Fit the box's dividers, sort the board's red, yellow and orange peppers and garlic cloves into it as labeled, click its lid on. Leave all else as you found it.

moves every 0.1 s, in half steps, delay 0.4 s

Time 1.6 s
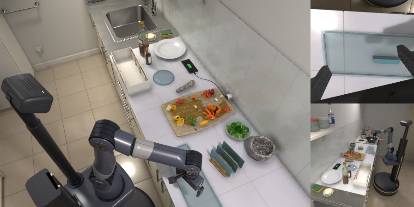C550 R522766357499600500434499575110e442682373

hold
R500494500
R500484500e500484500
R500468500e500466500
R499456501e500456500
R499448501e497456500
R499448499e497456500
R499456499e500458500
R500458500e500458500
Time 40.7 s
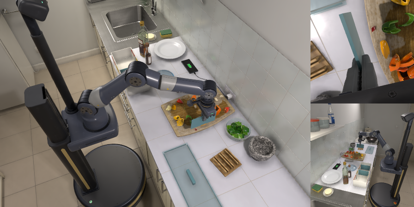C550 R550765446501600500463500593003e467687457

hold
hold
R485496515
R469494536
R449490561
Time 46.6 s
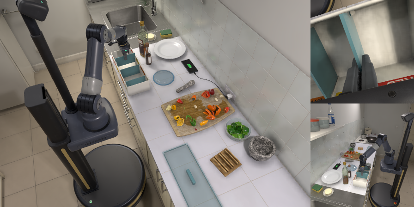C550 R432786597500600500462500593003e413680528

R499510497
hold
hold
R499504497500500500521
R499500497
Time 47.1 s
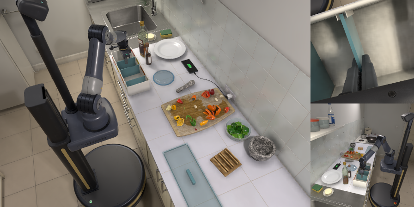C550 R432792597500600500463500593003e414683530

R499482497
R501456498
R502436496
R504428491500502500531
R520428478500510500500
R544434460500520500500
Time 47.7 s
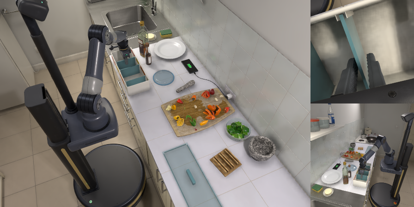C550 R431791597500600500463500593023e414682530

R571454439500530500500
R586474424500536500500
R596486416500538500500
R597490414500538500500
R596494416500536500500
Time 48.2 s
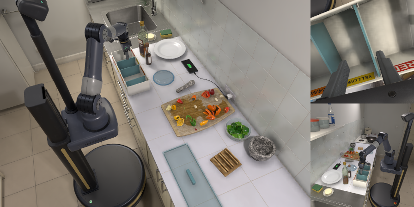C550 R438772592500600500472500596055e415672518

R596498418498536499500
R599498415498538499500
R598498417500536500500
R597500414501534498500
R596500416499534497500
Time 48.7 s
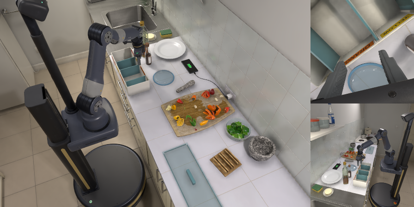C550 R461769572500600501504499600055e423668508

R597500414498534499500
R596500416500534500500
R597498414500536500500
R596498418498536499500
R598500417499536497500
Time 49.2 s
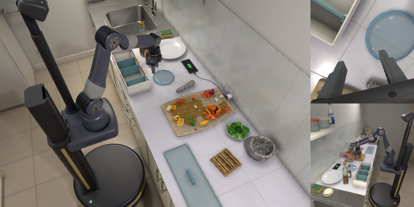C550 R491769547500600500540500592055e436668497

R596502418501536498500
R596502416500534500500
R594502417500532500500
R587504423499532497500
R577504431499532497500
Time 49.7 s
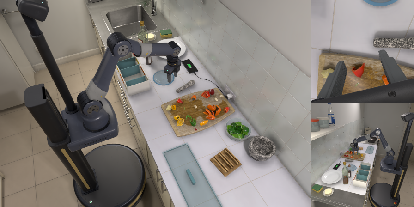C550 R517770524500600500568500573055e450674490

R558504447500524500500
R537504466500516500500
R518500484
R504498495
hold
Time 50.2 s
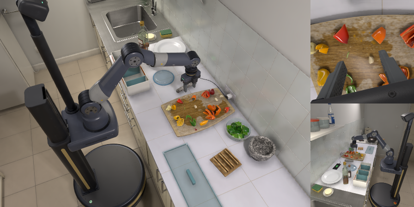C550 R541771504500600500587500549055e464685483

hold
hold
hold
R497498501
hold
R496498500
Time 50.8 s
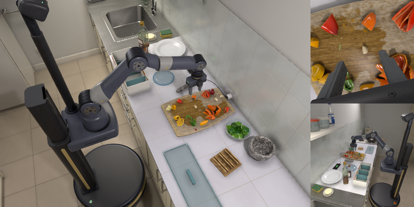C550 R545771501500600500589500545055e465687482

hold
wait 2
R503516493500500500474
R509536484
R513558475
R515572472
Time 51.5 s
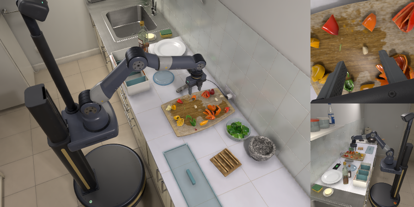C550 R544771502500600500589500545055e465686482

R511578476
R506570487
R500556496
R499544497
R498534499
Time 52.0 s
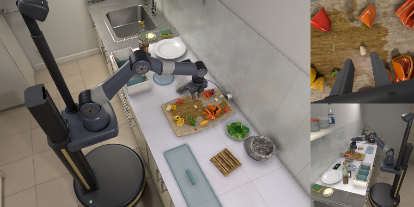C550 R548785497500600500589500545029e471694481

R498528499
R500520500
R500512500
hold
R498506499
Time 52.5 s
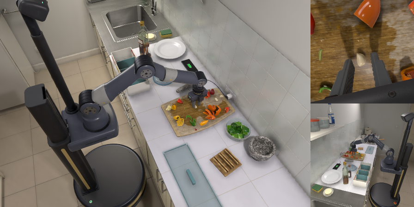C550 R548799496500600500589500545029e474699481

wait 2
R498500499
R498496499501500498496
hold
R498496499500500500496
hold
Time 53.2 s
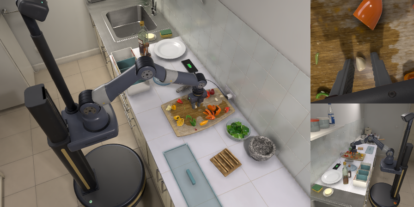C550 R548801496500600500589500545029e475700481

R498498499500500500496
hold
R498498499500500500496
hold
R499498497500500500496
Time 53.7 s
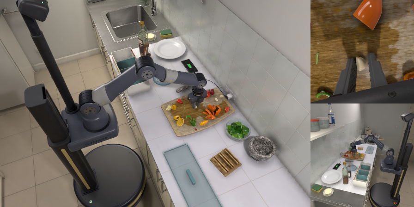C550 R548800496500600500589500545017e475700481

hold
R498496499501500498496
R498482499
R498464499
R498446499
